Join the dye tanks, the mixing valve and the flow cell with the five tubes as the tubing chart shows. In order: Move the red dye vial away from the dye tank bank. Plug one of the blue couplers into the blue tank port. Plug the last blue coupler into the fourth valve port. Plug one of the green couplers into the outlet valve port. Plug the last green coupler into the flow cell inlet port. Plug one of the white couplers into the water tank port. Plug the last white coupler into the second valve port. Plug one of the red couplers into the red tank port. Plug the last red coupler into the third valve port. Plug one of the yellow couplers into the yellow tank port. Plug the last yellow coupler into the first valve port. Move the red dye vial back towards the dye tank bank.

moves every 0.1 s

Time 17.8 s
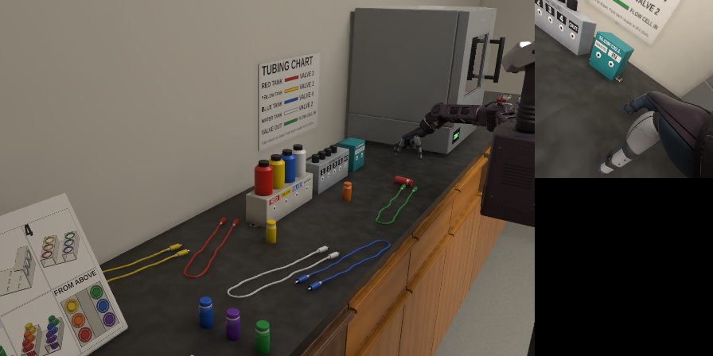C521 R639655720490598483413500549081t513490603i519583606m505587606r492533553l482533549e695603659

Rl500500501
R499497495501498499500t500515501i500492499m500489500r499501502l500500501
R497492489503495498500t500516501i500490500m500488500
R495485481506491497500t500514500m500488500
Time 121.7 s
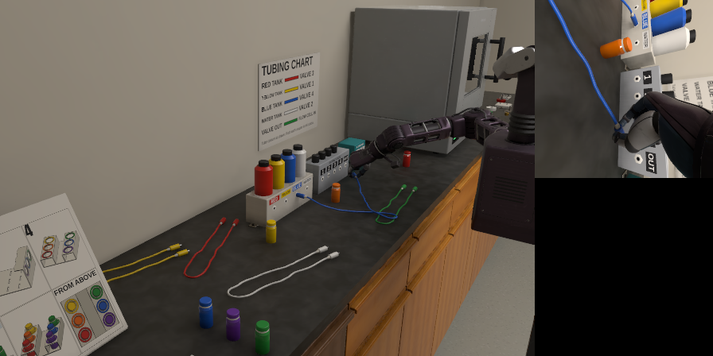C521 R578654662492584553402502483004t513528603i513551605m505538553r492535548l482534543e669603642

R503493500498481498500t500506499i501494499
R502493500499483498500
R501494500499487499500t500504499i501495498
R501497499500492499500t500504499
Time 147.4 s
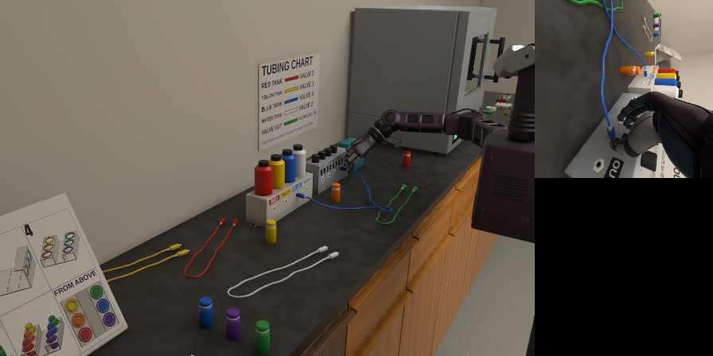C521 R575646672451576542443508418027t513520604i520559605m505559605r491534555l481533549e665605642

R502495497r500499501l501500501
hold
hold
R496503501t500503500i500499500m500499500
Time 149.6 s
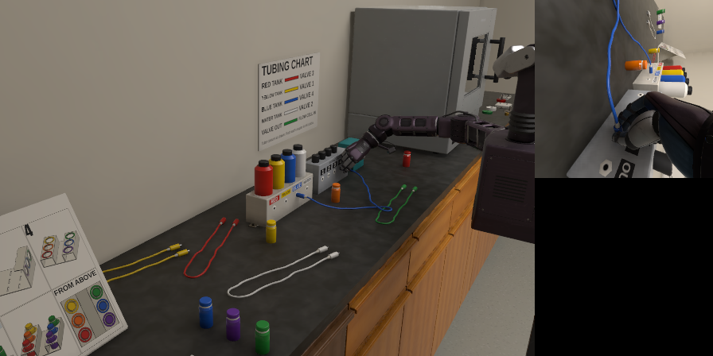C521 R571652674451577542444509418009t513528605i520550606m505549606r491533556l482532550e659607642

Rt503528486i497488494m499487492l501500498
Rt503529485i498486493m499486492r500500497
Rt503528486i498485494m499485492l501501498
Rr500500498l501500498
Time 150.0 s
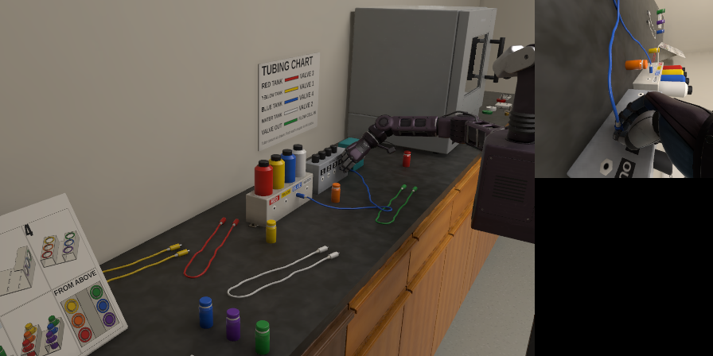C521 R571652675451577542444509418007t513530604i520550605m507549605r491533553l483533547e659607642

Rr500500498
R501499499r500500498l500500498
R502500500
Rr500500498l500500498
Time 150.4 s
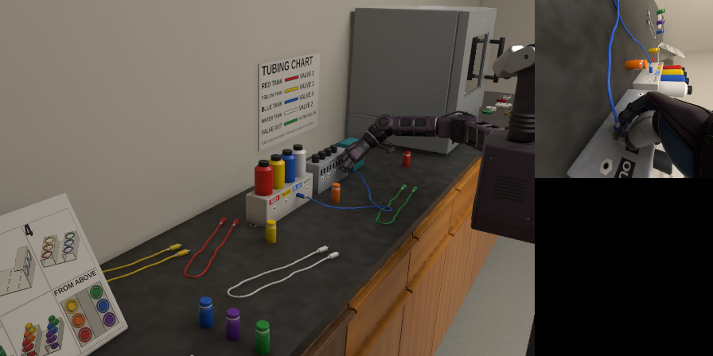C521 R571652675451577542444509418007t513530604i520549605m508549605r492533550l482533545e659607642

hold
hold
R500501500r500501498l500501499
R499502501
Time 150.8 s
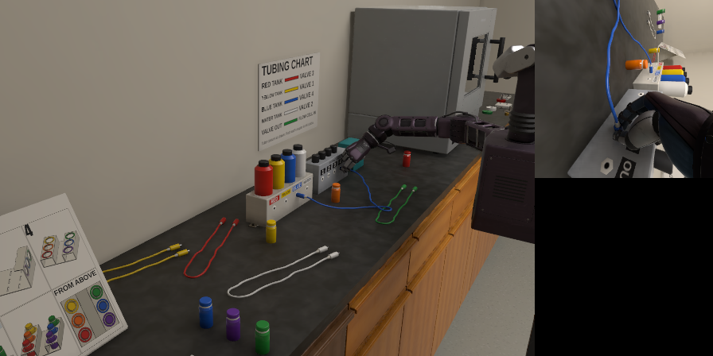C521 R571652675451576542444509418007t513530604i520549605m508549605r492534549l482533544e659607642

R497502502
R496502503
R494502504500501500500
R493502505
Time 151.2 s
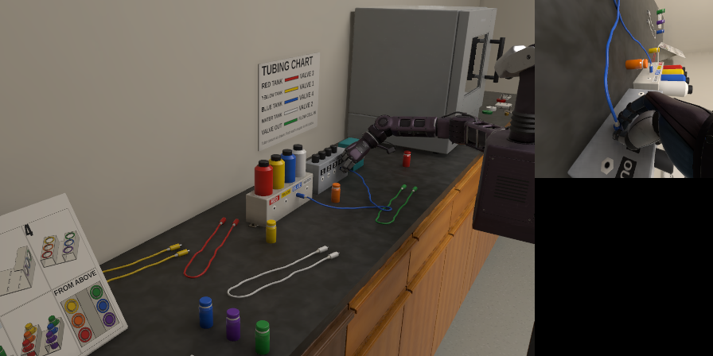C521 R571653675451577542444509418007t514530604i520549605m508549605r492534548l482534544e657608642

R494502506t504528486m496484492r500501499l500501499
R494503506
hold
R494504504
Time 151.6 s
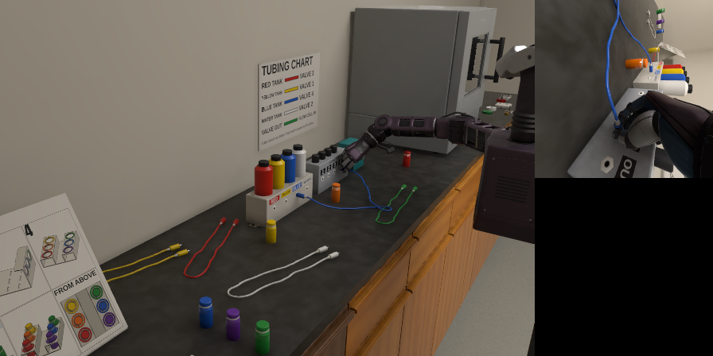C521 R570652675451577542444509418006t515532604i521550605m503550605r492535547l482535543e656608642

Rt502526487m501484492r500501500
R493503503
R494502503
R494501504
R494502504t501526487
R494503504
hold
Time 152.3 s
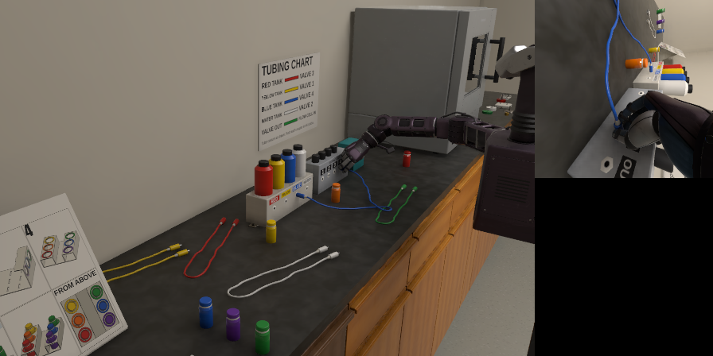C521 R570652675451577542444509418006t515531604i520550606m503550605r492536547l482535543e656608642

Rt500526487i497484493
R497502502
R500501499
R501500498
R502499497
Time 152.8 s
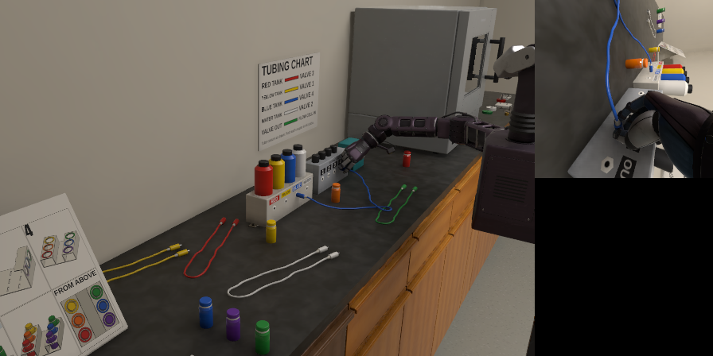C521 R571652675451576542443509418006t514531604i522550605m503550605r492536547l482535543e658608642

R502499496t500525488
R503499496
hold
hold
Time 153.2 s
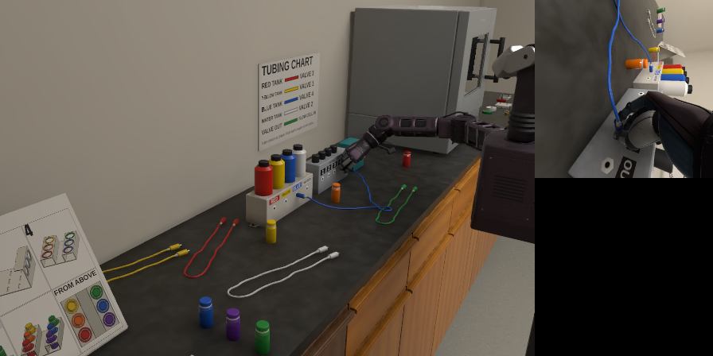C521 R571652675451576542443509418006t512532604i522549605m503550606r492536547l482535543e660608642

hold
R501499498t501513495i497492497m501491496
R500499498t501500500i500501500m500499500
Rt500498500i500502500m500502500
